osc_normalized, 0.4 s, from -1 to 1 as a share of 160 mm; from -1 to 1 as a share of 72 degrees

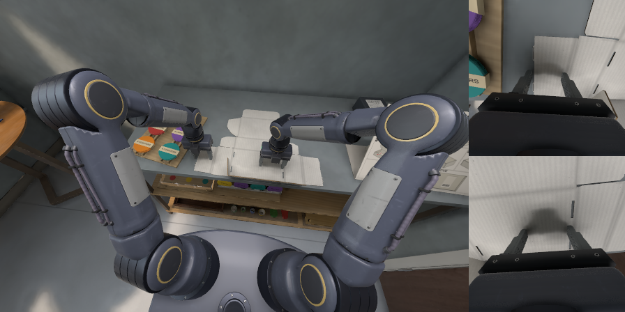R 458 -101 15, 0 0 -100, -2 -100 0, 82. L 461 199 20, 0 -7 -100, -1 -100 7, 60. Base. Head 7 54. Camera 43 9 636, 58 7 -81, 12 -99 0

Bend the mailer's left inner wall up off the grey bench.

[0.000, 0.000, 0.000, 0.000, 0.000, 0.000, -0.50, 0.008, -0.054, -0.020, 0.000, 0.001, -0.003, -0.10, 0.000, 0.000, 0.000, 0.000, 0.000]
